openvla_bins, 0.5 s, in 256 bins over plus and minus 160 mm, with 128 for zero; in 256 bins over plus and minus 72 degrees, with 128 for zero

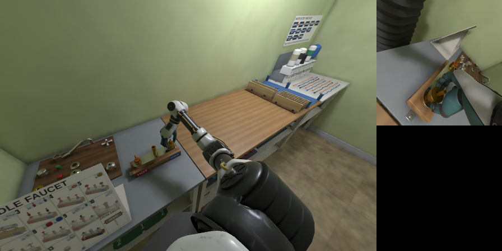R -107 106 755, -1 74 68, -70 48 -53, 36, tips 15 21 125, 24 73 125, 7 72 126, -10 40 66, -21 39 60. Base. Head -48 42. Camera 689, 0 -74 -67

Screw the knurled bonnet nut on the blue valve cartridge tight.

129 128 128 127 175 171 49 129 142 124 127 121 126 127 121 125 128 128 124 129 128 125 128 128 128 128 128
